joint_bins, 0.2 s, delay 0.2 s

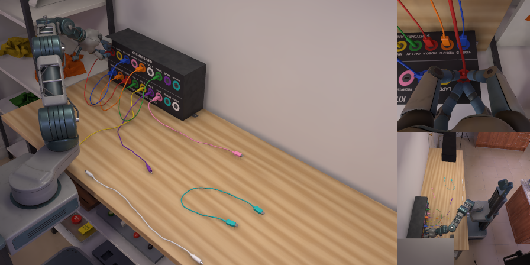R joints -20 -38 45 59 51 32 -29, 717 412 187, 76 -3 -64, 49 67 55, 13, tips 0 -23 157, 24 0 157, 0 9 151, -10 0 151. Torso joints 570. Base. Camera -324 -940 1026, 63 48 -62, 64 -77 5

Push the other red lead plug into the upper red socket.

130 127 128 128 125 129 130 0 128 132 125 123 128 122 128 123 123 133 128 123 128 128 128 128
